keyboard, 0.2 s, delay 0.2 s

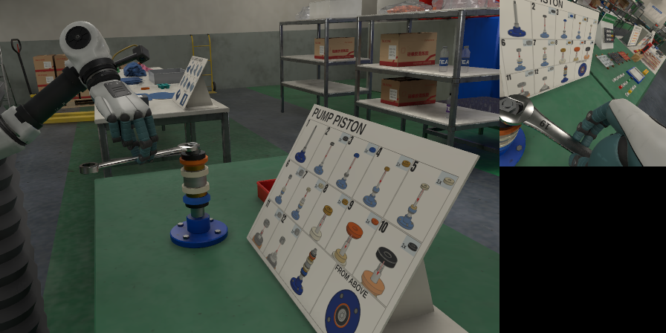R -204 210 799, 7 100 2, 68 -3 -73, 14, tips 16 32 124, 24 61 125, 6 60 125, -10 43 56, -22 41 51. Base. Camera 1209, -1 29 96, 100 4 0

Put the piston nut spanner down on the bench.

> a10 r2 s14 x14 thumb -1 -2 1 index -1 2 1
